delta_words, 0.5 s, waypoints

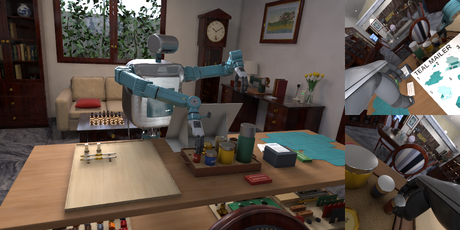R 146 471 1060, 0 100 -2, 9 -2 -100, 30, tips 16 25 124, 25 70 125, 6 69 125. L 424 239 1465, 0 100 -1, -35 0 94, 51, tips 15 -14 125, 24 -80 125, 6 -79 125. Base. Camera 1391, 2 28 96, 100 -6 0

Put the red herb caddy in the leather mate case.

R down 8 tipaway 0 close 14t501509497i498494498m500495498 L away 1 open 1t500501499i500500500m500499500 B500500500
